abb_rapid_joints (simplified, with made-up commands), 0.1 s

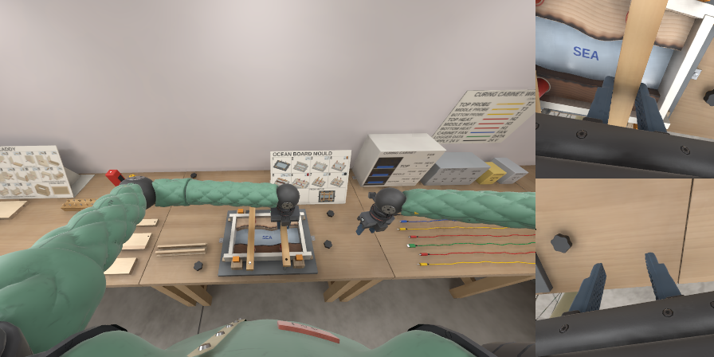R joints 92 75 -128 128 -114 62 -130, 501 -412 141, 0 0 -100, 16 -99 0, 50. L joints 61 24 -92 116 59 -89 94, 531 -71 130, 0 0 -100, 2 -100 0, 27. Torso joints 931. Base. Head 0 46. Camera 144 -5 831, 69 0 -72, 0 -100 0
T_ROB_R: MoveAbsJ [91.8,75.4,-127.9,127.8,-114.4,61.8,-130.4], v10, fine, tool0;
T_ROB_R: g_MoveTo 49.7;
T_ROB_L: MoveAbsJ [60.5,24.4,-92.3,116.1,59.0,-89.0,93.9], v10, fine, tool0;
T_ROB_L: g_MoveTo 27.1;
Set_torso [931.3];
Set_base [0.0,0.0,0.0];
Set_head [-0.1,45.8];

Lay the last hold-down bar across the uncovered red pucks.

T_ROB_R: MoveAbsJ [91.8,75.5,-128.0,127.8,-114.4,61.7,-130.5], v10, fine, tool0;
T_ROB_L: MoveAbsJ [60.5,24.4,-92.3,116.1,58.9,-89.0,93.9], v10, fine, tool0;
T_ROB_L: g_MoveTo 0.3;
Set_head [0.0,45.6];
